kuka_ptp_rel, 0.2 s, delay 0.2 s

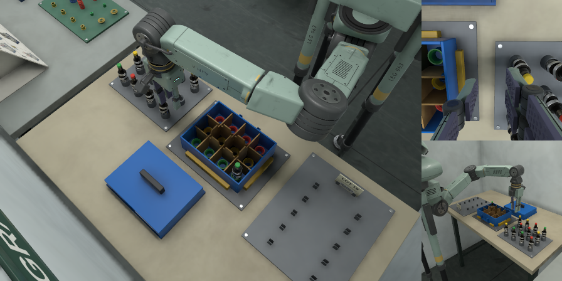R joints -10 110 81 96 69 97 -81, 606 -329 132, -1 0 -100, -13 -99 0, 31. Torso joints 584. Base. Camera 973 79 890, -38 -29 -88, -57 82 -2

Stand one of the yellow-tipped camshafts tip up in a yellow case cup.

PTP_REL {A1 1.32, A2 -0.02, A3 0.49, A4 -1.02, A5 0.14, A6 -0.10, A7 -0.18}
